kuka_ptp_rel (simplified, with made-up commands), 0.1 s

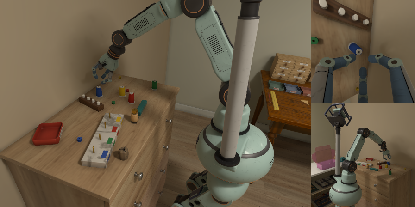R joints -13 21 97 1 25 27, 599 149 105, 47 14 -87, 86 -29 42, 30, tips 0 -27 145, 19 11 144, -19 11 144. Torso joints 287. Base. Camera -140 821 563, 44 -73 -52, -84 -55 6

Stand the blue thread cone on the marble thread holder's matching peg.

PTP_REL {A1 -0.06, A2 0.14, A3 -0.16, A4 -0.09, A5 0.02, A6 0.12}
GRIP(45.0)
